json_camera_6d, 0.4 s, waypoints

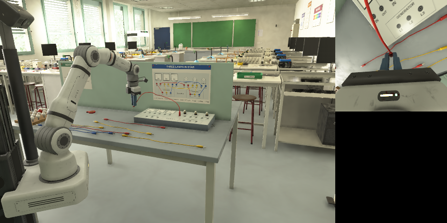R -217 -51 1524, -1 92 39, 59 32 -74, 10. Base. Camera 525, -3 -96 -29
{"arm": {"position": [-0.217, -0.051, 1.524], "rotation": [0.808, -0.220, 0.546, 0.589, 0.318, -0.743], "gripper": 0.010}, "base": [0.000, 0.000, 0.000]}

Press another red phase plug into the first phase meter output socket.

{"arm": {"position": [-0.158, -0.059, 1.594], "rotation": [0.616, -0.661, 0.429, 0.707, 0.224, -0.670], "gripper": 0.000}, "base": [0.000, 0.000, 0.000]}
